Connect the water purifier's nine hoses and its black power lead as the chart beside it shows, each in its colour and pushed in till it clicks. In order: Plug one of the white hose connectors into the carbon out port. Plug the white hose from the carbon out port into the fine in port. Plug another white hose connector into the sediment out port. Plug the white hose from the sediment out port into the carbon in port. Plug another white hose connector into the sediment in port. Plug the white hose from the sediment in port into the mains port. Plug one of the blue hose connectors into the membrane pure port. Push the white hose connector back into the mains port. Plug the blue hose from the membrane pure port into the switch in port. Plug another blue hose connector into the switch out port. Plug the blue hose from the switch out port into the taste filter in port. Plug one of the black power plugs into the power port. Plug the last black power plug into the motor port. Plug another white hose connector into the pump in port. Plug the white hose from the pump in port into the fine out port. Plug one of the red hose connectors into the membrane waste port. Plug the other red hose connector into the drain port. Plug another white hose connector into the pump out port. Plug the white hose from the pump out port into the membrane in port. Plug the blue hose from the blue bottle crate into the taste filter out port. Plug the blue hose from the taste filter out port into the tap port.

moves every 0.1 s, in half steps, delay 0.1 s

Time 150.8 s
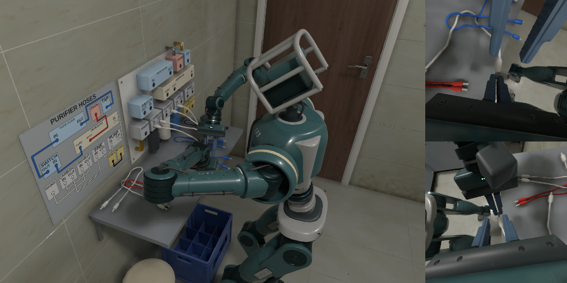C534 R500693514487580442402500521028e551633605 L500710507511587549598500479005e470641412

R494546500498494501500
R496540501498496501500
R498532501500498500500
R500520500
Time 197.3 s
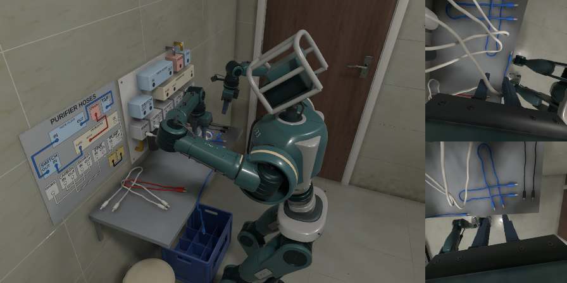C534 R519679586481598504522500598028e595642615 L493684537506599515592500462029e474629455

L499476492
hold
hold
L498500501
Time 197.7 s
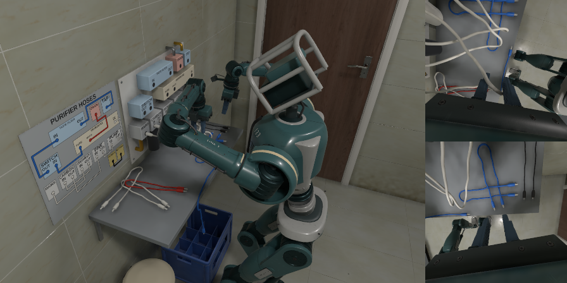C534 R518679586481598504522500598028e595642615 L492678535505599510592500462029e476625456

L500500500500500500524
L500500500
hold
hold
hold
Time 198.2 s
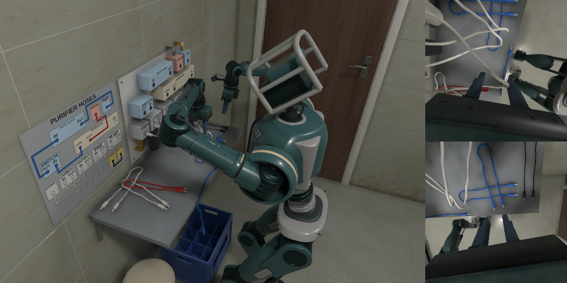C534 R518679586481598504522500598028e595642615 L492678535505599510592500462052e476626456

hold
L499500498
L497498493
L497496486
L495494483e498490484
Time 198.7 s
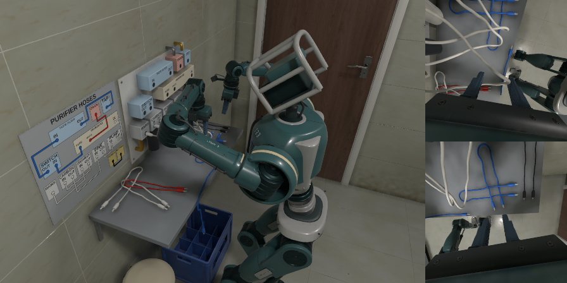C534 R518679586481598504522500598028e595642615 L491678534505599510592500462053e476626455

L495490483
L497482486
L497474493
L498472494
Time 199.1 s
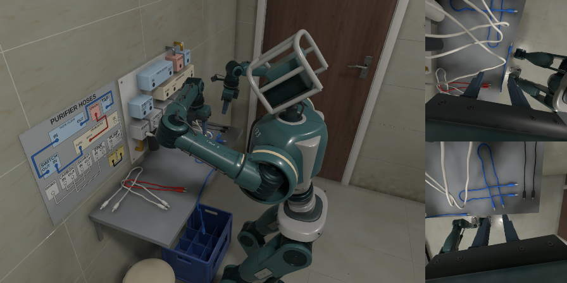C534 R518679586481598504522500598028e595642615 L491675531505599510592500462053e475624452

L499476496
L499484498
hold
hold
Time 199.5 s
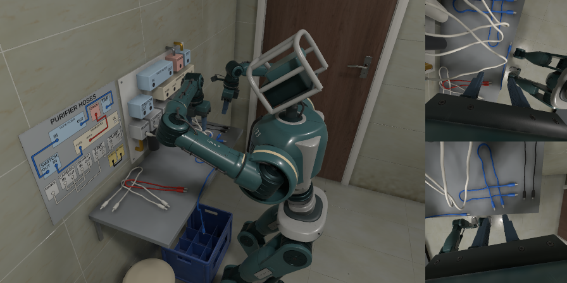C534 R518679586481598504522500598028e595642615 L490670531505599510592500462053e476622451

hold
hold
hold
hold
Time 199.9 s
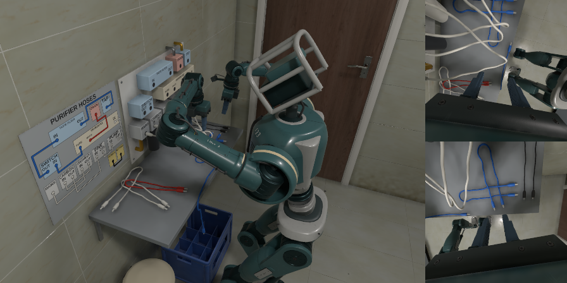C534 R518679586481598504522500598028e595642615 L490671531504599510592500462053e476622451

hold
hold
L500500500500500500476
hold
hold
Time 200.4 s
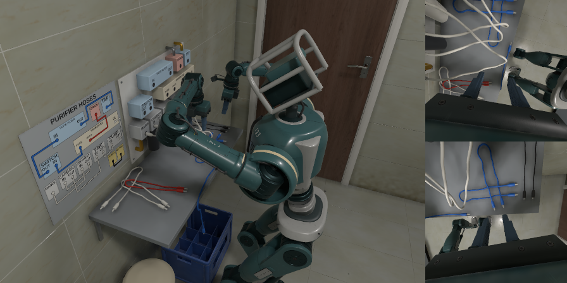C534 R518679586481598504522500598028e595642615 L490671531505599510592500462047e476622451

hold
hold
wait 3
L504498499
L513486495500498500500
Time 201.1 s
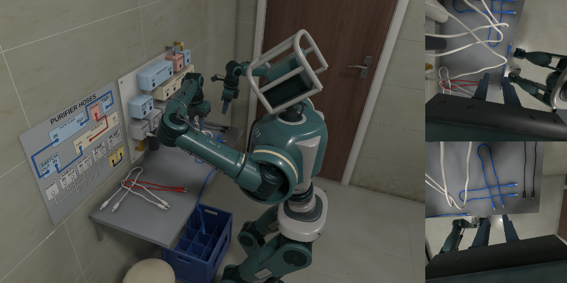C534 R518679586481598504522500598028e595642615 L490671531504599510592500462029e476622451

L522470491502494499500
L532458487504490499500
L535454486504488499500e513468484
L525458488506482498500
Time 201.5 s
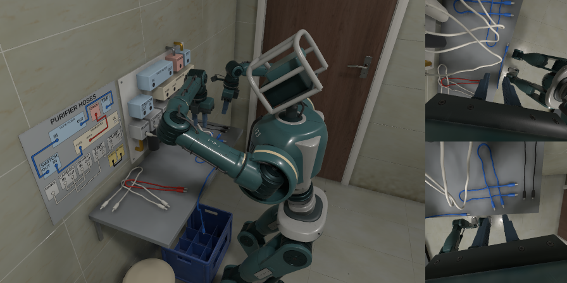C534 R518679586481598504522500598028e595642615 L496664528504599512594500466029e478617449

L510468492507474497500
L484486498509468496500
L467502504512468497500
L458508508512466497500
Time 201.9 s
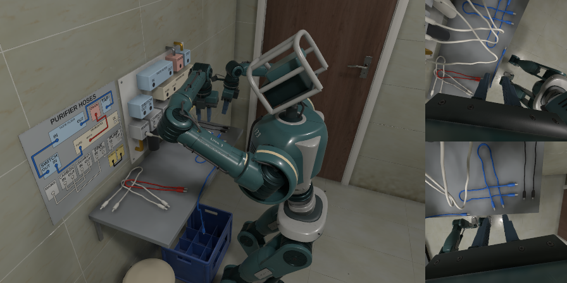C534 R519679586481598504522500598028e595642615 L497658527503598518599500483029e478614445

L458508508513466499500
L457510506512466502500e498496479
L457510506512466502500
L457508506512466502500
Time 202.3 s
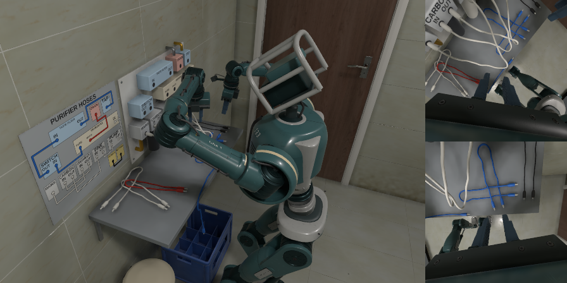C534 R518679586481598504522500598028e595642615 L486661529497596527599500511029e477615439

L457508506512466502500
L457508504512466504500
L457506504512466504500
L457508504510464504500
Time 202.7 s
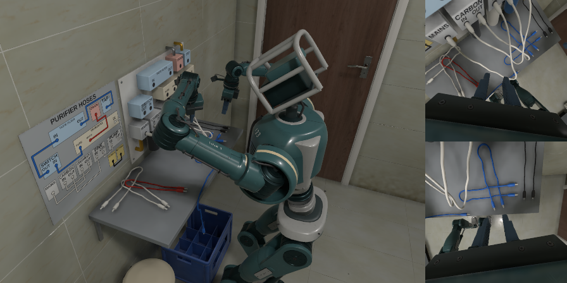C534 R518679586481598504522500598028e595642615 L477663530487593534593500536029e476615437

L455508505510464504500e506490498
L457508506511466506500
L457506504510466509500
L456508503509466507500
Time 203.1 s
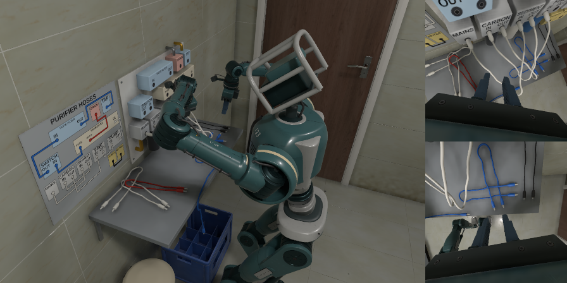C534 R518679586481598504522500598028e595642615 L469664531476590536582499557029e477614436

L456508503509466507500
L456508503508466510500
L456506503506466510500
L456508503506466510500e509490522
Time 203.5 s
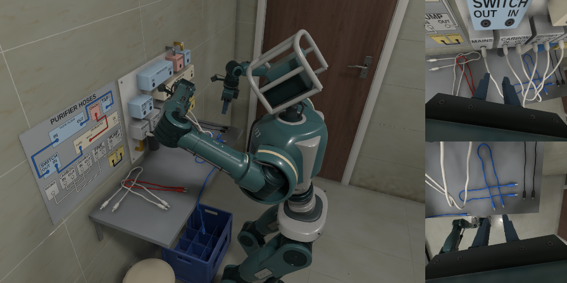C534 R518679586481598504522500598028e595642615 L458666532460586533563500578029e478613439

L456512503506466510500e508492525
L453524506506470509500e503504529
L452536510504478505500
L461536511501486504500
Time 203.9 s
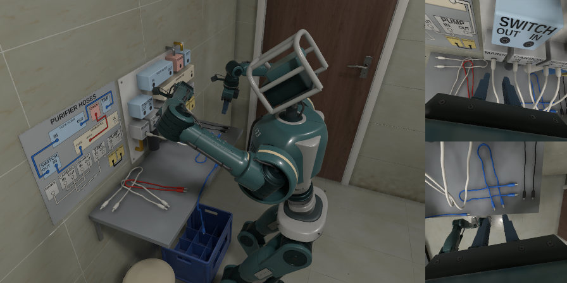C534 R519679586481598504522500598028e595642615 L450669532448582526545500589029e479612444

L475526508501492504500
L487516505
L493508503
hold
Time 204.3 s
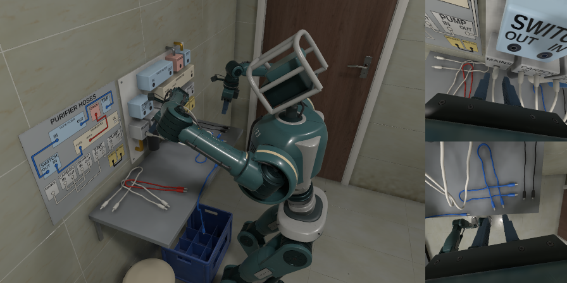C534 R519679586481598504522500598028e595642615 L444675534445580523538500592029e478616448

hold
hold
L496506500501500504500
L492512501504500509500
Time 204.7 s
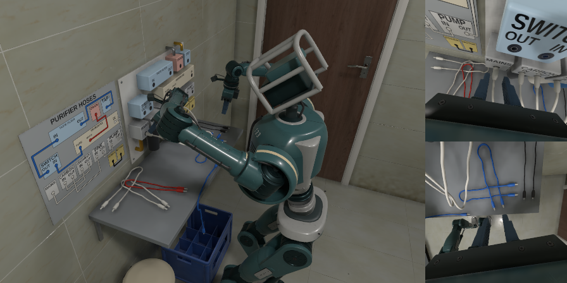C534 R518679586481598504522500598028e595642615 L443675534445580523539500592029e478616448

L488514503504498511500
L489512504504498511500
L493512503504500509500
L494510502503500507500
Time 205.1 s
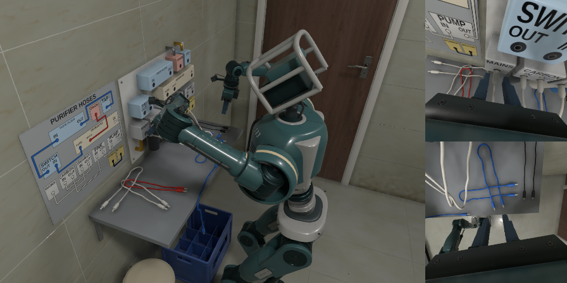C534 R518679586481598504522500598028e595642615 L441678535438575525538500593029e477617449

L496504501502500506500
L498502501
hold
hold
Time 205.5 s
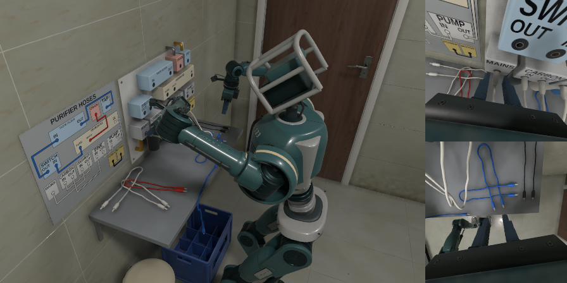C534 R518679586481598504522500598028e595642615 L440679535436572526538500593029e477618449

hold
L498504501499500498500
L496508501499500496500
L496510501498500494500
L498508501498500494500
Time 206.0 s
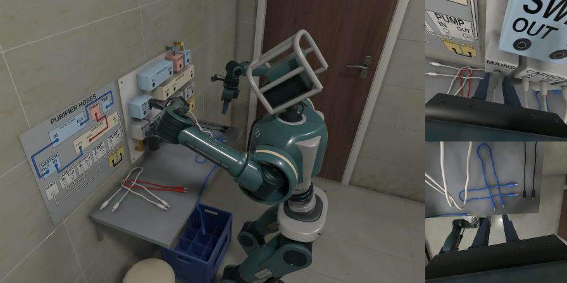C534 R518679586481598504522500598028e595642615 L439681535438574525538500593029e477619449

L498508501498500494500e500500506
L497510503497500493500
L497508503498500494500
L498508501498500494500
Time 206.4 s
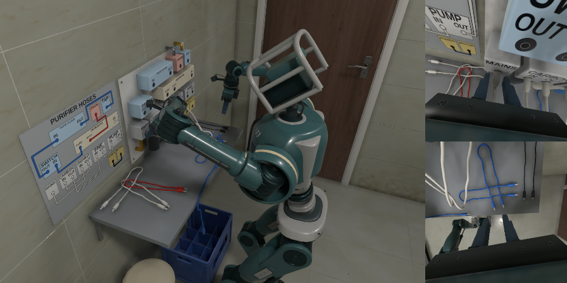C534 R518679586481598504522500598028e595642615 L439683536441577524538500593029e476620450

hold
hold
hold
L498500501500500500472
hold
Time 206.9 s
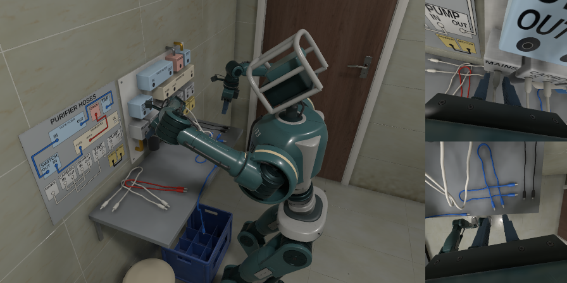C534 R518679586481598504522500598028e595642615 L439683536442578523538500593029e476620450

L500500500
hold
hold
hold
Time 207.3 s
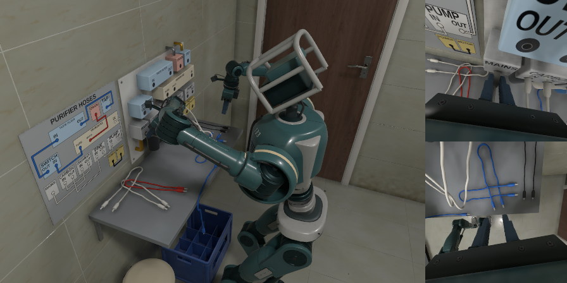C534 R518679586481598504522500598028e595642615 L439683536442578524538500592013e476620451

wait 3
L499500498499500496500
hold
hold
L499500498499500498500
hold
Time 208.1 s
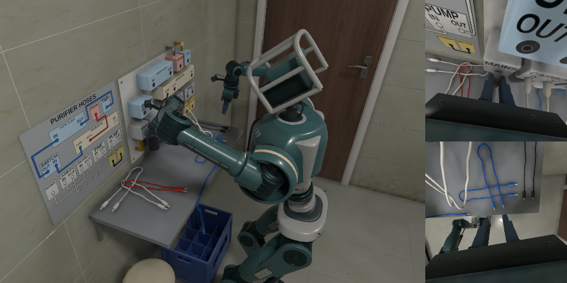C534 R519679586481598504522500598028e595642615 L439683536444579523538500592013e476620450

hold
hold
L494502500
L488502503
L481502506
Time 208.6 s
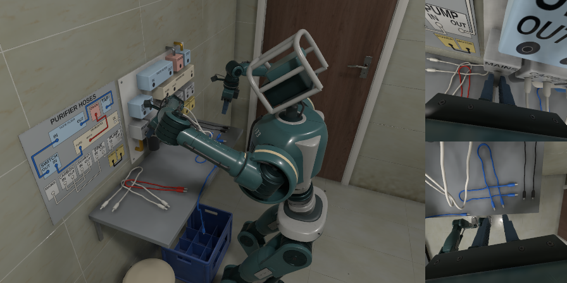C534 R519679586481598504522500598028e595642615 L439683536445580524539500592013e476621450

L477502507
L479502506
hold
L479502506
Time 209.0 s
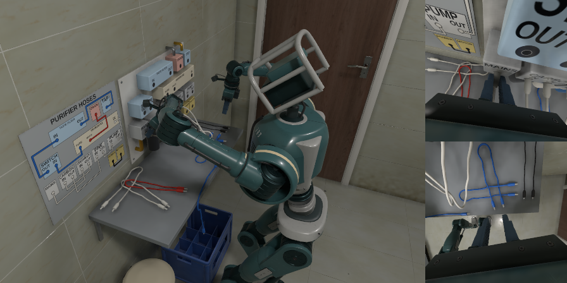C534 R519679586481598504522500598028e595642615 L438683536446581523538500592013e476622451

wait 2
L483502505
L488502503
L492500501
L496500500
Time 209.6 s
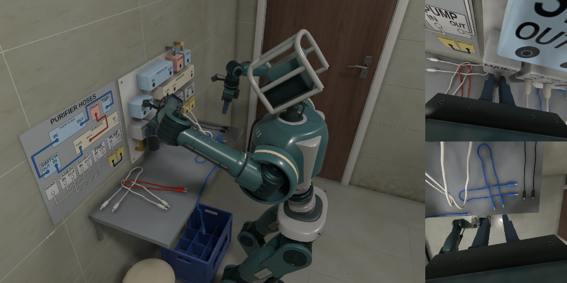C534 R519679586481598504522500598028e595642615 L438683536445581523538500592013e476621451

L499500498
L503500497
L505500496
hold
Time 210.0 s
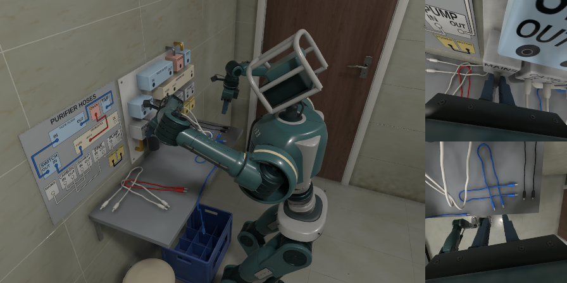C534 R518679586481598504522500598028e595642615 L438683536445580524539500592013e476621450

hold
R481496495501502504500
R457492489501504508500
R437484482503506514500
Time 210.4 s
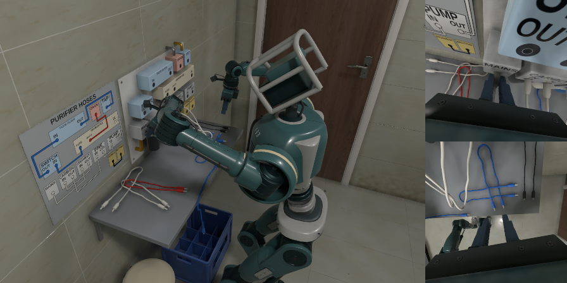C534 R516679586480598505523500597028e591641615 L438683536444580524539499592013e476621450

R423478479505506517500 L505500496
R409476476506508521500
R399474474508510525500e426466487
R396472472508510525500e424464481
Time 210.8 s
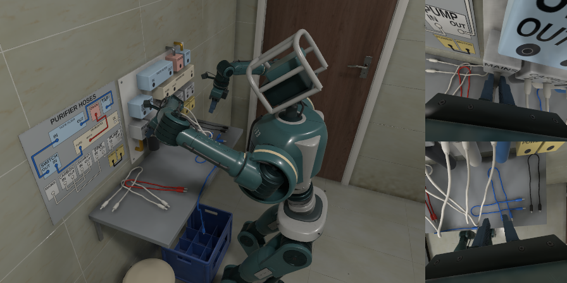C534 R501675582470595508527500596028e581637614 L438683536444580524539499592013e476621450

R395470473508508525500e424466477
R395470473510508524500e422472473
R397474474510508524500
R405492482509508522500
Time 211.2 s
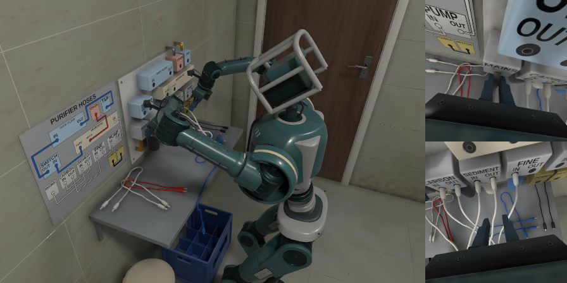C534 R478669576455588516533500594028e564629609 L438683536444580524539499592013e476621450

R419512496507506519500
R444522505504504511500
R467524509502502506500
R483518507
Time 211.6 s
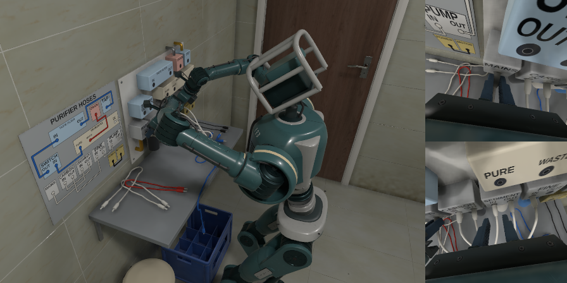C534 R461670574446581522538500593028e552630605 L438683536444580524539499592013e476621450

R493510503501500502500
R498504501501500502500
hold
hold
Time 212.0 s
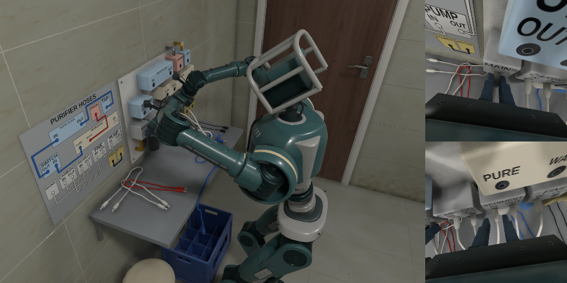C534 R458673575445580523538500592028e551631604 L438683536444580524539499592013e476621450

hold
hold
R502498499
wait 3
R497504499502500506500
R492508501504500509500
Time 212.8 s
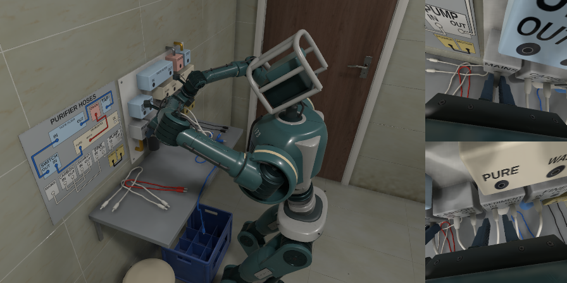C534 R458673575444580523538500592028e551631605 L438683536444580524539499592013e476621450

R491512504504500511500
R491512504504500511500e503504503
R492510501504500509500
R494506500503500507500
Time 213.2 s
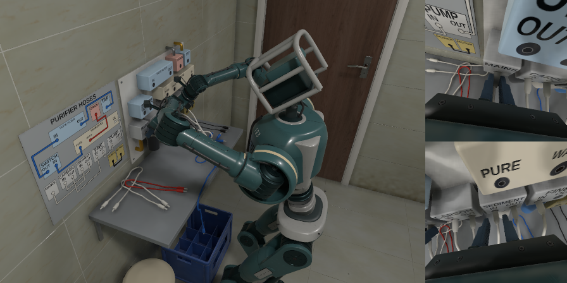C534 R457675576439575525538500592028e551633605 L438683536444580524539500592013e476621450

R496504500502500506500
R498502501
hold
hold
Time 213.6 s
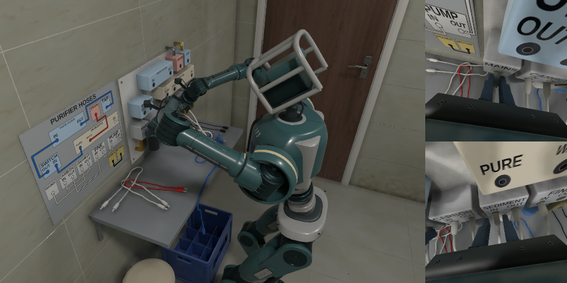C534 R456676576436572526538500592028e551633605 L438683536444580524539500592013e476621450

hold
R502504499499500498500
R500508500498500494500
R500510500497500493500
R499508498498500494500
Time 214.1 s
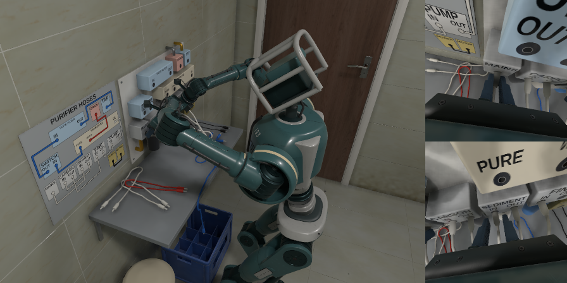C534 R456678576438575525538500592028e551634605 L438683536444580524539500592013e476621450

R499508498498500494500
R500508500498500494500
R502508499498498494500
R502506499498498494500
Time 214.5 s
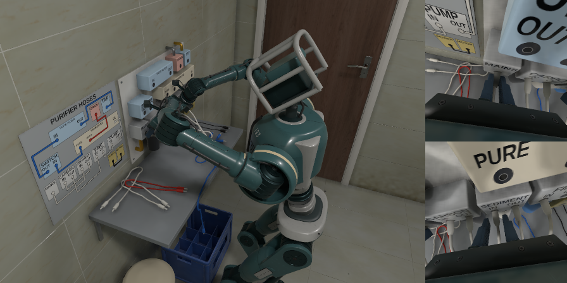C534 R456679576441577524538500592028e550634605 L438683536444580524539500592013e476621450

R500504500499500496500
hold
hold
R500498500502500499472
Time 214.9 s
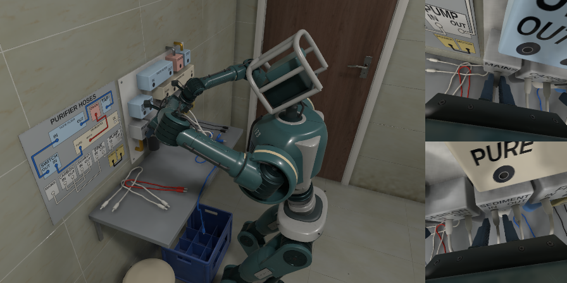C534 R456680576443579523538500593028e549634604 L438683536444580524539500592013e476621450

hold
R499500498500500500500
hold
hold
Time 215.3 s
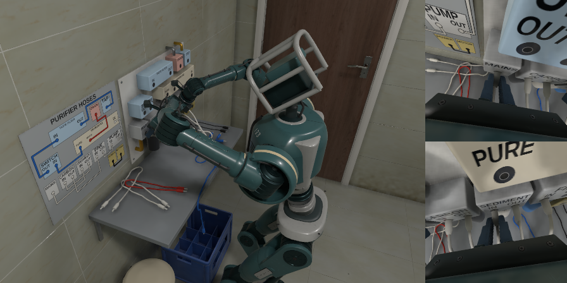C534 R456680576443579524538500593013e549634604 L438683536444580524539500592013e476621450

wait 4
R502500499499500498500
R502500499499500496500
hold
hold
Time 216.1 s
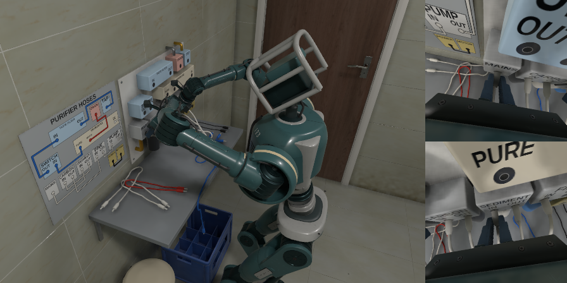C534 R456680576444579523538500593013e549634604 L438683536444580524539500592013e476621450

R496500501
R491500504
R483500507
R480500508
R477500512501500502500
